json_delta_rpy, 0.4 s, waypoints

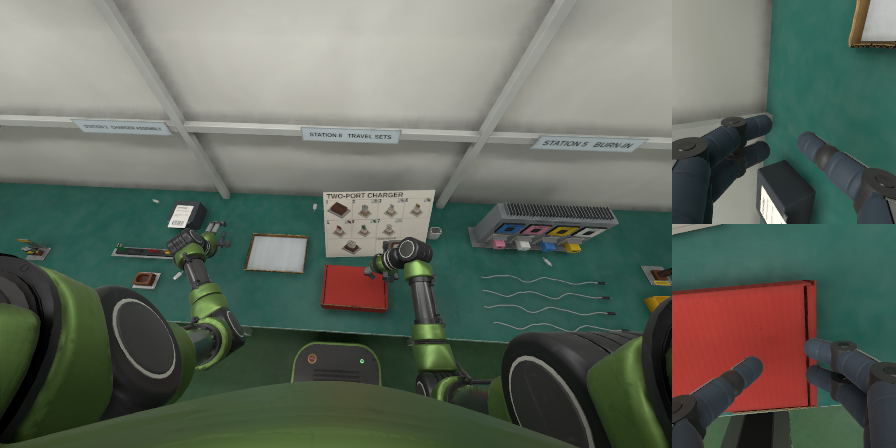R 400 -146 135, 0 -2 -100, -1 -100 2, 32, tips 0 -25 145, 12 24 146, -12 24 146. L 564 476 138, 84 0 -55, -55 1 -84, 20, tips 0 19 146, 12 -18 147, -12 -18 147. Base. Camera 100 -7 1013, 50 3 -86, 5 -100 -1

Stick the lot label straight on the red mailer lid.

{"right": {"position": {"x": 0.1, "y": 5.5, "z": 0.9}, "rotation": {"roll": -0.4, "pitch": 0.0, "yaw": 0.0}, "thumb": {"thumb_x": 0.0, "thumb_y": -0.1, "thumb_z": 0.0}, "index": {"index_x": 0.0, "index_y": 0.3, "index_z": 0.0}, "middle": {"middle_x": 0.0, "middle_y": 0.1, "middle_z": -0.1}}, "left": {"position": {"x": 0.1, "y": 5.8, "z": -2.8}, "rotation": {"roll": -0.4, "pitch": 0.0, "yaw": 0.0}, "thumb": {"thumb_x": 0.0, "thumb_y": 0.0, "thumb_z": 0.1}, "index": {"index_x": 0.0, "index_y": -0.8, "index_z": 0.3}, "middle": {"middle_x": 0.0, "middle_y": -0.2, "middle_z": 0.2}}, "base": {"forward": 0.1, "left": 92.3, "turn_left": -0.1}}
